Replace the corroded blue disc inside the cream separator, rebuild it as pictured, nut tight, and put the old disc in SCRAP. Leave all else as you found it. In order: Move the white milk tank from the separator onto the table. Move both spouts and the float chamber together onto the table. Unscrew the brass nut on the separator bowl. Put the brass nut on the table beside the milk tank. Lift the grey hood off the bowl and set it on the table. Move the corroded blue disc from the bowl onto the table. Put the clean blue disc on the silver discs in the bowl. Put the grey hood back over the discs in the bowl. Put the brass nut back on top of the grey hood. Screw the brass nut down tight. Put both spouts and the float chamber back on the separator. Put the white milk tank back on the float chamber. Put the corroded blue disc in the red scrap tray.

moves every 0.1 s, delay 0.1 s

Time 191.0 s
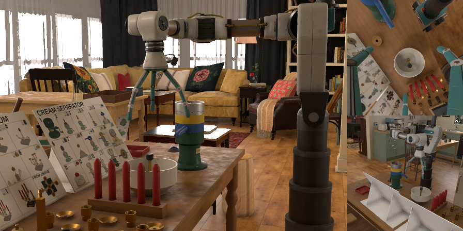C509 R482558603501600501516500401175t500395694i591553695m409553694e527486676

R492549478
R497560491
R499562497
R501554499
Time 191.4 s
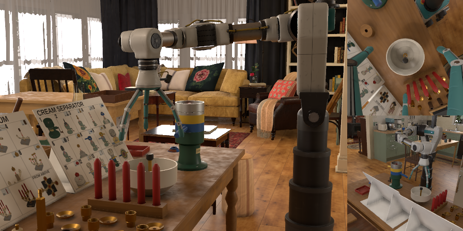C509 R479572595501600501516500401175t500395694i591553695m409553694e527493669

R501541500
R501524500
hold
hold
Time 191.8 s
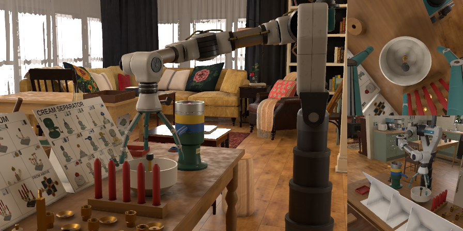C509 R479588595501600500517500401175t500395694i591553695m409553694e528501668

hold
hold
R501507499
R501514499
